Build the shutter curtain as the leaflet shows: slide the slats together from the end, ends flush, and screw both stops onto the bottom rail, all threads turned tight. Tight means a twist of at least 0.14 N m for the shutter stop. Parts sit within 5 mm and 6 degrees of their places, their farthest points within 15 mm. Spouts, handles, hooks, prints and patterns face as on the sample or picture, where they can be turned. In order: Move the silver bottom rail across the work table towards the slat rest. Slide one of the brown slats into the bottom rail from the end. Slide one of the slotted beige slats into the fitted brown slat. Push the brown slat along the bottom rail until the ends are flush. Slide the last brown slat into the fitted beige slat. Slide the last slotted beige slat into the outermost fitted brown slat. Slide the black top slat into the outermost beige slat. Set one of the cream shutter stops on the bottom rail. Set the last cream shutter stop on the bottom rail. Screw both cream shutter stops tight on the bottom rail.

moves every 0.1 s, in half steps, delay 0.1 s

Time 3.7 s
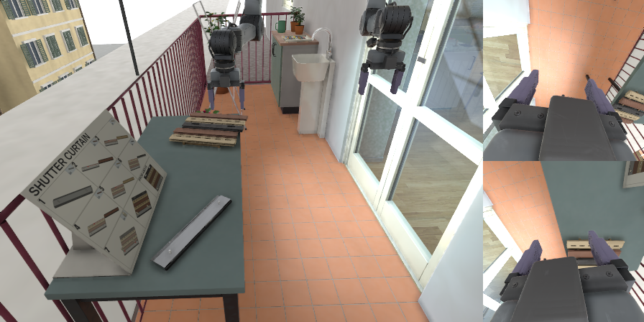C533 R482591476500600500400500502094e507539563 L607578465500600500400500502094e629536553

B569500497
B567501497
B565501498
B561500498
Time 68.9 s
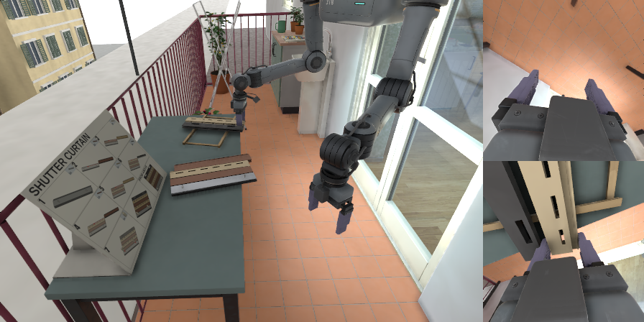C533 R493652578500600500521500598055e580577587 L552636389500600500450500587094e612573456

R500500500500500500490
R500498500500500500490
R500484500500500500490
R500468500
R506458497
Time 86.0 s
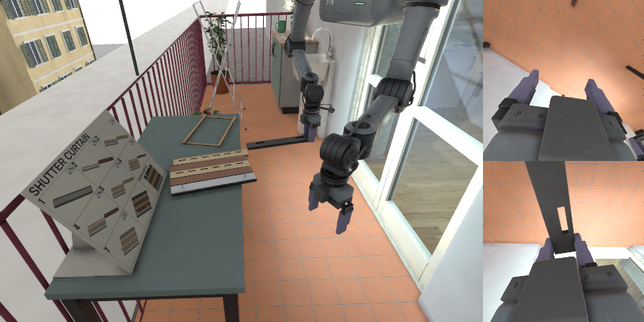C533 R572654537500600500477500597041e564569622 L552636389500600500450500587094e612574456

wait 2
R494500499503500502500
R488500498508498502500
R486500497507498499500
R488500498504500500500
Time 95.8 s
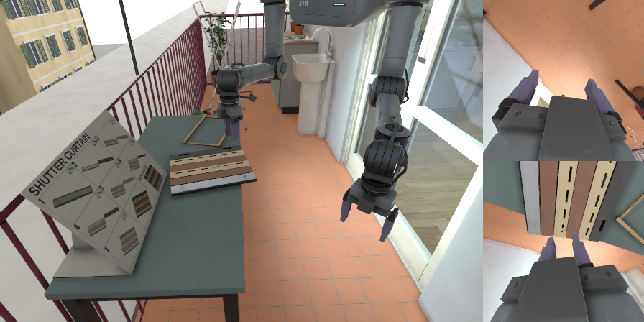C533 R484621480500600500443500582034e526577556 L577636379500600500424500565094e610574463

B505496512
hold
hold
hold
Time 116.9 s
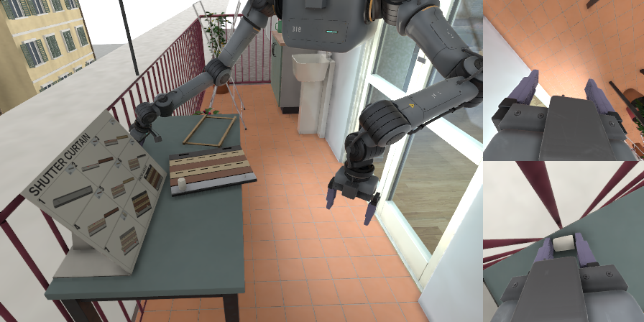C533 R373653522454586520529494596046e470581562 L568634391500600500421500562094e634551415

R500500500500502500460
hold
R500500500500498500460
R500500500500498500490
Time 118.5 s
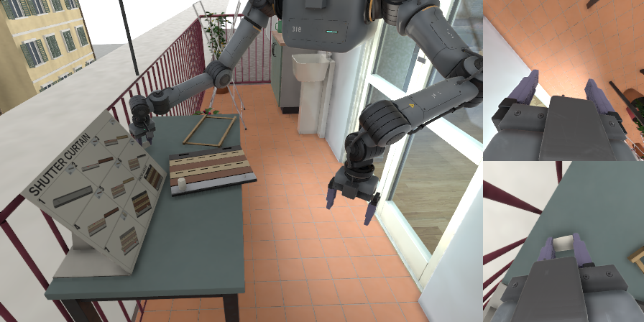C533 R386648521484595527574494567037e471581553 L568634391500600500421500562094e634551415

R526502494489536491500
R525502496489536491500
R525500496491536492500
R526500494490534494500
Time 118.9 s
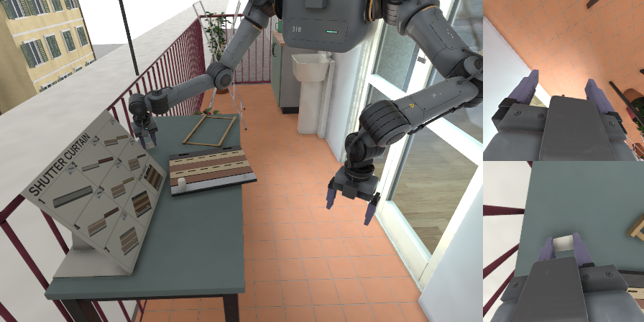C533 R392648520497598521590493544037e473581549 L568634391500600500421500562094e634551415

R525500493487534495500
R526502494487536495500
R525502493488536498500
R525502493488534498500
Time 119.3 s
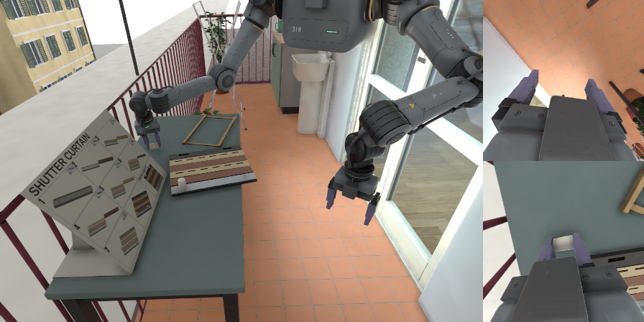C533 R398648518504599511598494519037e477583547 L568634391500600500421500562094e634551415

R522506494488534498500
R515514494489530499500
R507520495491526500500
R505520496495516502500
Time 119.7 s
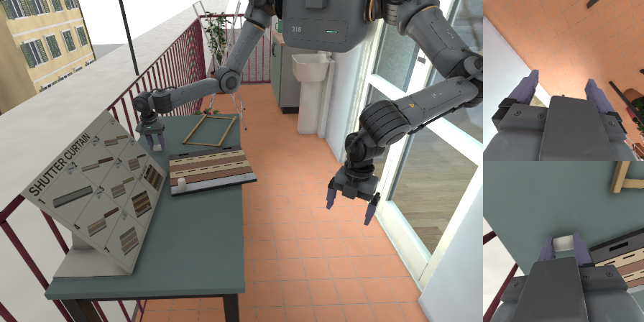C533 R401651517507600501600493496037e480585545 L568634391500600500421500562094e634551415

R501516498497506501500
hold
hold
R500500500
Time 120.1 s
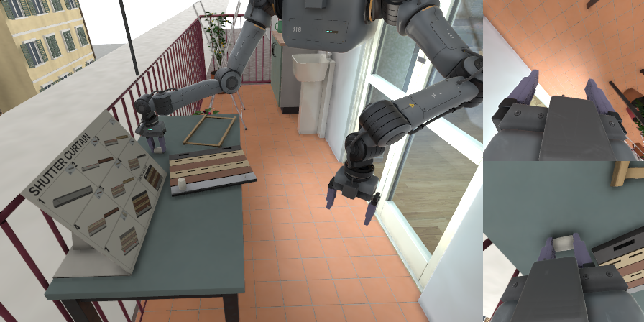C533 R402653517506600500600494493037e481585544 L568634391500600500421500562094e634551415

hold
R500500500500502500510
R500500500500502500509
hold
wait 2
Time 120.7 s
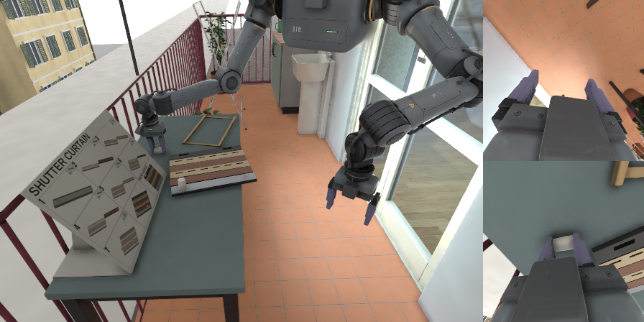C533 R402653517506600500600494493038e481585544 L568634391500600500421500562094e634551415

hold
R500498500
R497484501
R497470501499498502500
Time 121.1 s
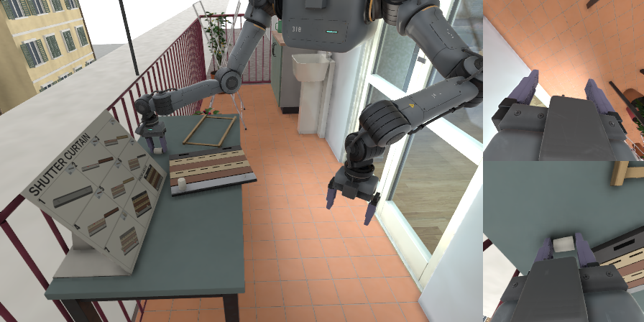C533 R402653517507600500600493493046e481585544 L568634391500600500421500562094e634551415

R497468501497488501500
R498474499497478501500
R498484499495470502500
R499496497493464501500
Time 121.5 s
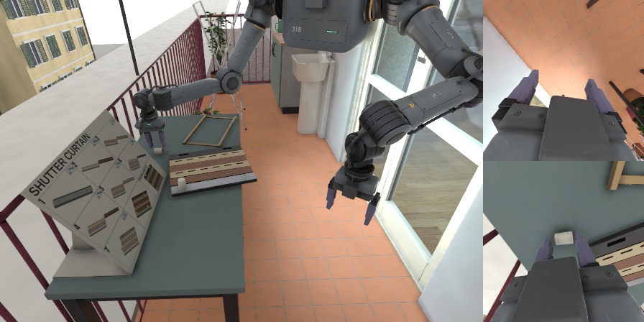C533 R401646517505600498600495504046e482586546 L568634391500600500421500562094e634551415

R501500498494462499500
R499500497494462499500
R498500499493462501500
R501498498493464501500
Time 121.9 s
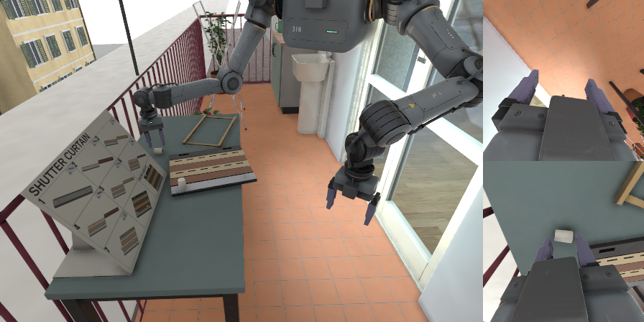C533 R401646516507600495594495533046e482586546 L568634391500600500421500562094e634551415

R501498498494464499500
R500500500495464497500
R500500500495464497500
R500498500493462496500
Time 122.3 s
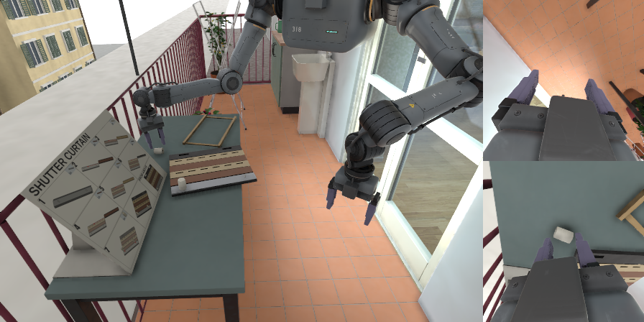C533 R401646516510599493581496558046e482586545 L568634391500600500421500562094e634551415

R501498498493462496500
R501498498495464497500
R500500500495464497500
R502500501496464495500
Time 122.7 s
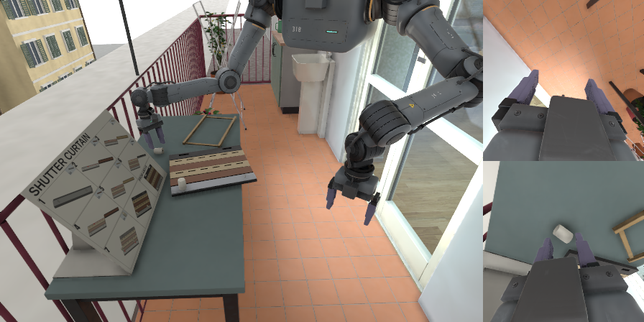C533 R401646516515599492561498579046e480584545 L568634391500600500421500562094e634551415

R502498501496464495500
R500498500494462494500
R502500501497462494500
R502500501497464494500
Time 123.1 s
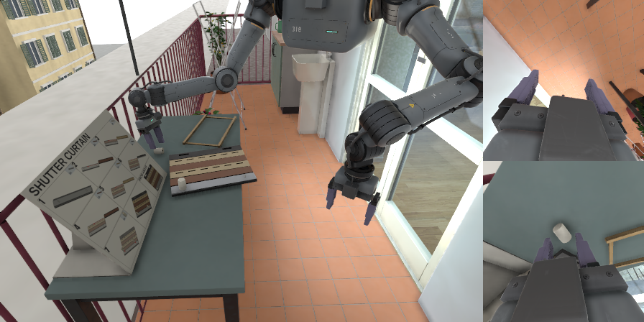C533 R401646516521598493536499593046e476582544 L568634391500600500421500562094e634551415

R502498501496466495500
R500498500497470496500
R500500500500478496500
R500500500499484497500
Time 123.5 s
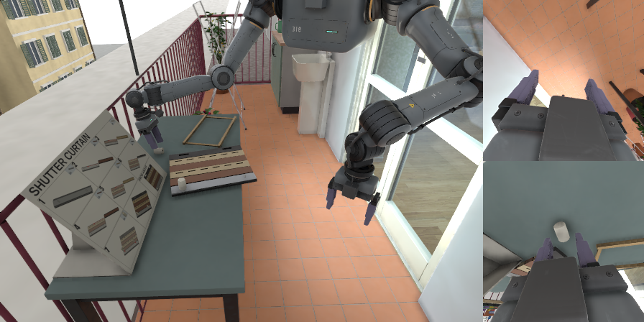C533 R402646516526597497512500599046e473580544 L568634391500600500421500562094e634551415

hold
hold
hold
hold
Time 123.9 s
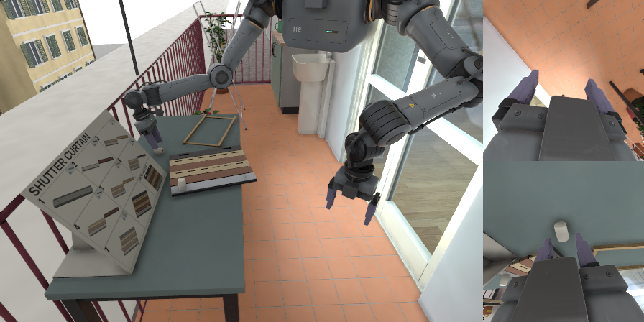C533 R402646516526596498507500600046e473580544 L568634391500600500421500562094e634551415

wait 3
R499510497
R499520497501500498500
R499526497
R498528499
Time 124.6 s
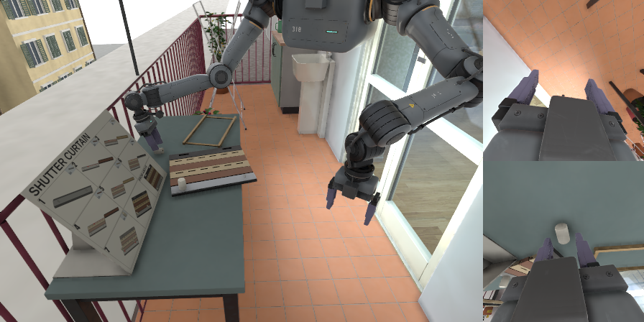C533 R402648516527596498507500600046e471578544 L568634391500600500421500562094e634551415

R500528500
R500522500
R500512500
hold
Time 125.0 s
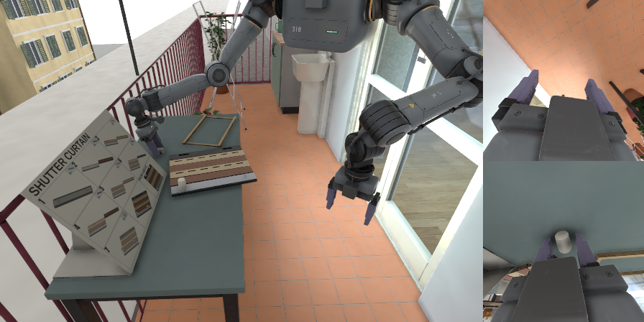C533 R402654516527596498507500600046e469577544 L568634391500600500421500562094e634551415

hold
R500500500500500500460
R500500500500500500460
R500500500500500500460
R500500500500500500460
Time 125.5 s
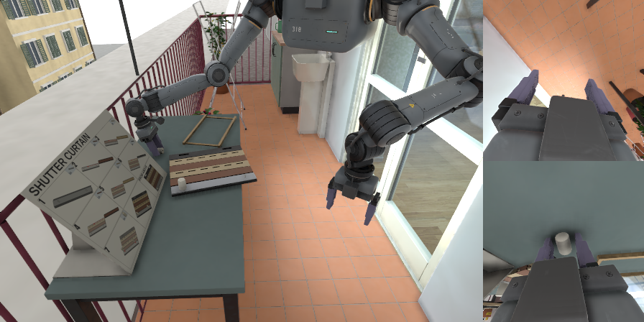C533 R401654516527596498507500600029e469577544 L568634391500600500421500562094e634551415

R500500500500500500471
hold
R500498500
R502486501500498504500
R503472499500496509500
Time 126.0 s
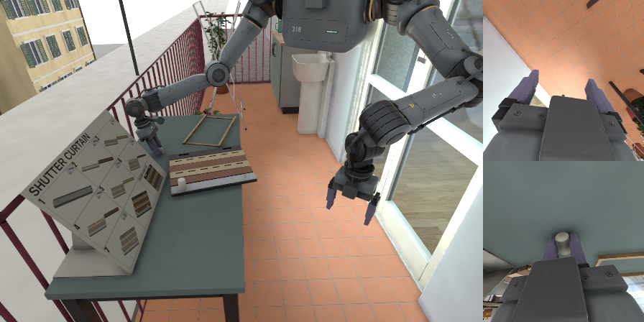C533 R401653516527596498507500600026e471579544 L568634391500600500421500562094e634551415

R509464496500494512500
R519460490500490516500
R535468483500484521500
R551482474501478523500
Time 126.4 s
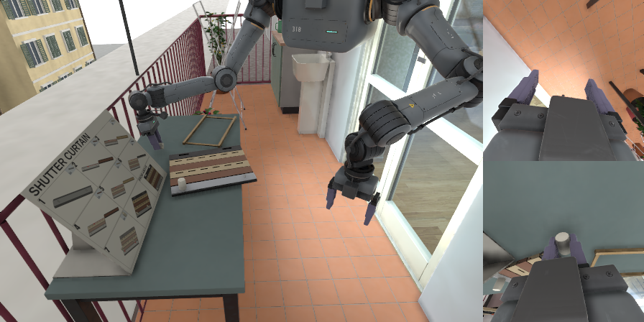C533 R404645514515599500500500600026e483587546 L567634391500600500421500562094e634551415

R559490469500474525500
R558490466497474526500
R557490468495474525500
R557490468494474524500
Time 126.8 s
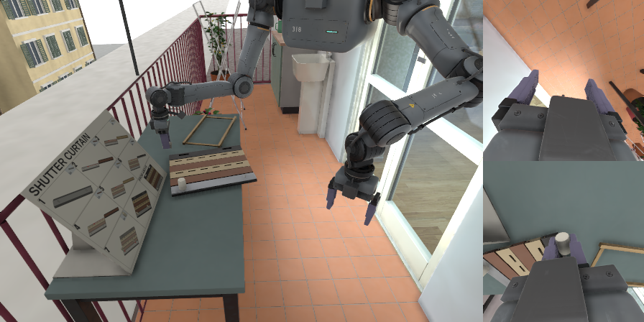C533 R417642507496600500481499598026e499594553 L568634391500600500421500562094e634551415

R558488466492474523500
R556488465492474523500
R556490465492474523500
R556490465489474524500
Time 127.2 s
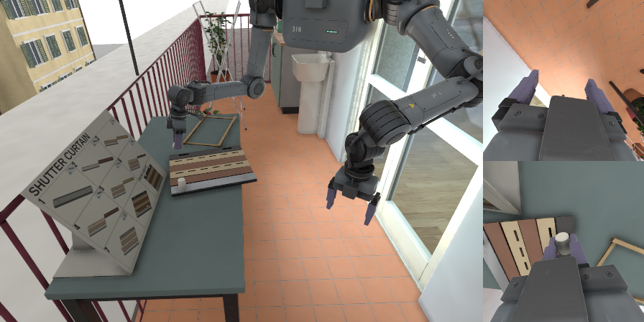C533 R430640500478597492462500593026e510597565 L568634391500600500421500562094e634551415

R557490463487474523500e506496575
R557490463486476522500e483488584
R555492462485476523500e464480590
R555492462483476522500e442468587
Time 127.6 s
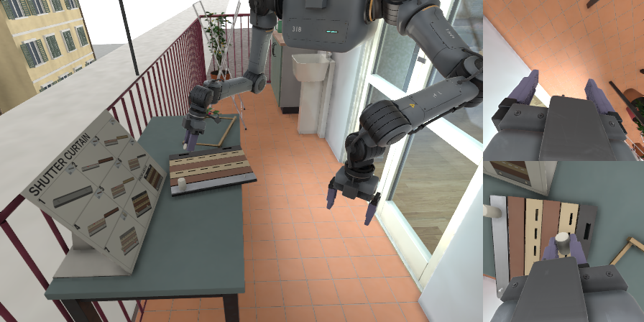C533 R443637492464591477445499584026e506595584 L568634391500600500421500562094e634551415

R558494462482476520500
R557494463481476521500
R557496463479478521500
R558498466479478521500
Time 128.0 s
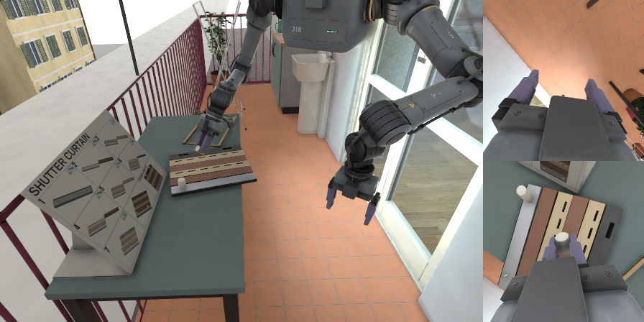C533 R456636483456579458431500572026e488585596 L568634391500600500421500562094e634551415

R561498465478478520500
R559496464478480520500
R558496466478480520500
R559498464476480519500
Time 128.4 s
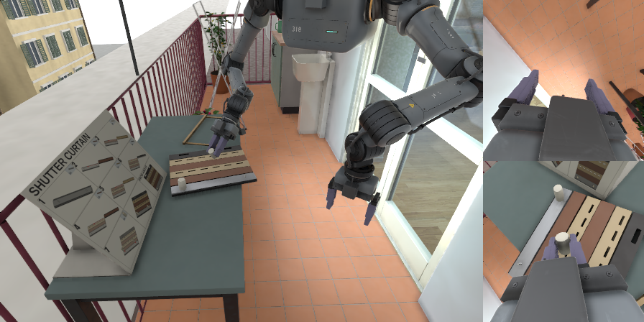C533 R469635475454564439420500560026e486584595 L568634391500600500421500562094e634551415

R559500464475480516500
R561498465473480515500
R560498467473480515500
R560500467472480514500e513512485
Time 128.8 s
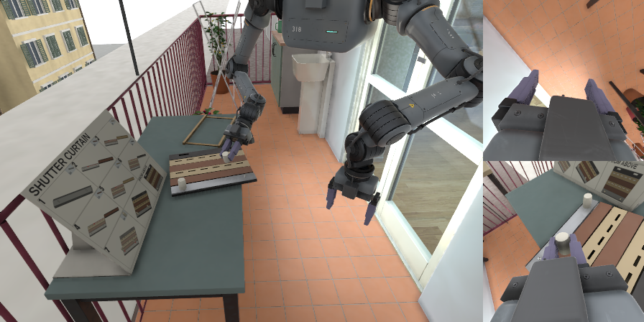C533 R482635468458545421412500547026e492588593 L568634391500600500421500562094e634551415

R557500468473480512500
R553502470476482510500
R541518480483488506500
R526532487488492505500
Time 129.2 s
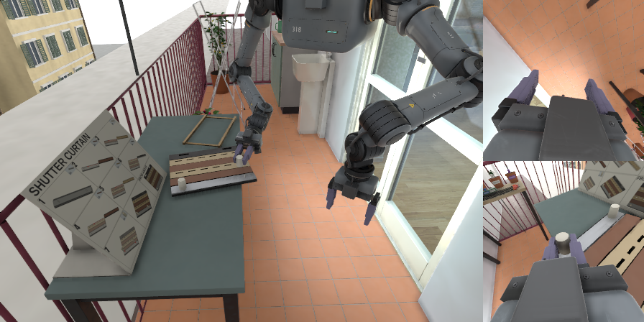C533 R495636461466525409406500535026e495590589 L568634391500600500421500562094e634551415

R512536495
R503532499
R498518499
R498506499
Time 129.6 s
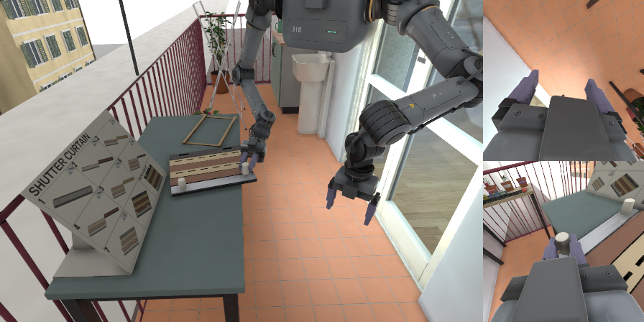C533 R497643460468521408405500532026e498592586 L568634391500600500421500562094e634551415

hold
R500500500498500499500
hold
R500500500500500500500
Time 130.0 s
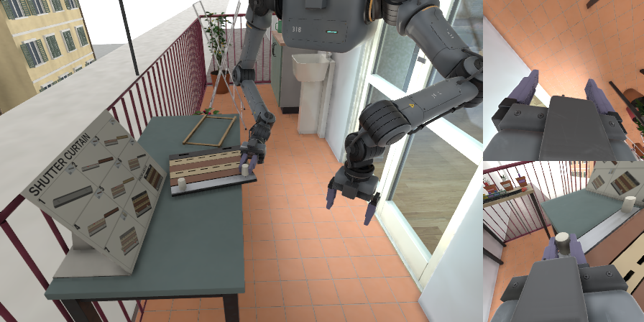C533 R497643460468521407405500532026e498592586 L568634391500600500421500562094e634551415

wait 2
R497502501
R495506502
R496508503
R500508500
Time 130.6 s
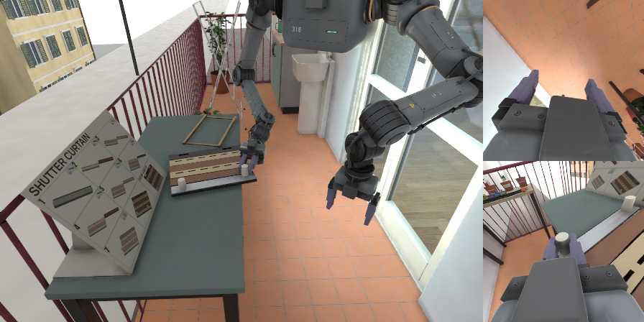C533 R496644460468521408405500532026e498592586 L568634391500600500421500562094e634551415

R501510498
R500510500
R500508500
hold
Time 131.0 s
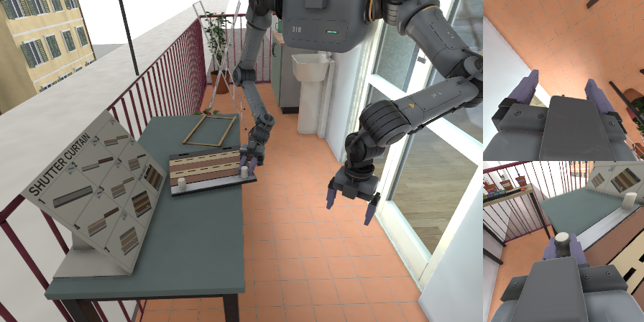C533 R496646460468521408405500533026e499592585 L568634391500600500421500562094e634551415

hold
R500498500
R500498500500500500520 L500500500500500500460
R500500500 L500500500500500500460
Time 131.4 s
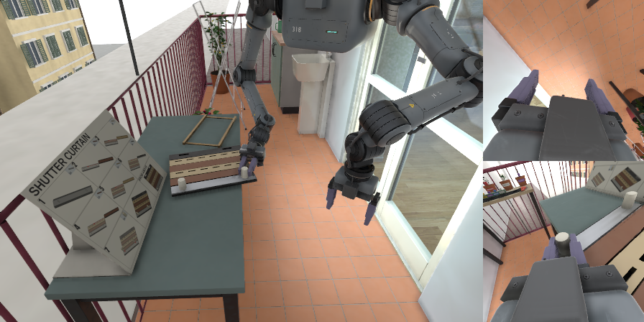C533 R496646460468521408405500533026e499592585 L568634391500600500421500562094e634551415

L500500500500500500460
hold
L500500500500500500460
hold
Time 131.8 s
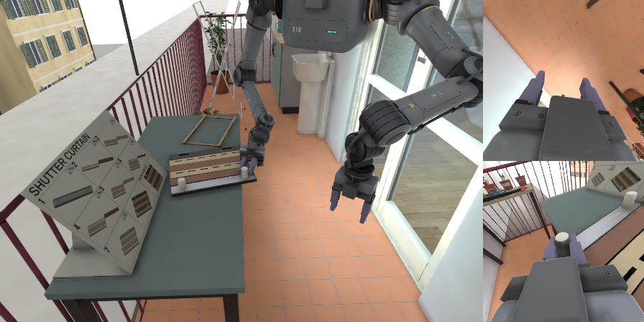C533 R496646460468521408405500533026e499592585 L568634391500600500421500562057e634551415

hold
hold
hold
hold
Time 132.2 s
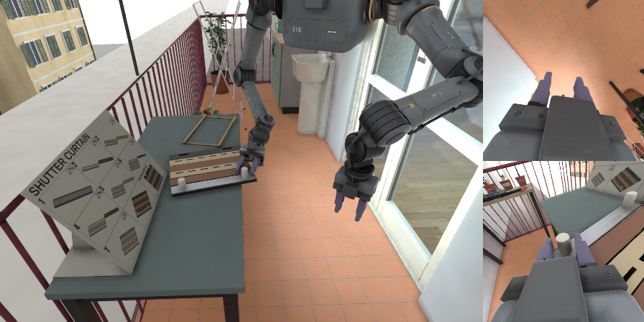C533 R496646460468521408405500533046e499592585 L568634391500600500421500562046e634551415

hold
R500492500505500498500
R500482500512500495500
R499472502520500493500
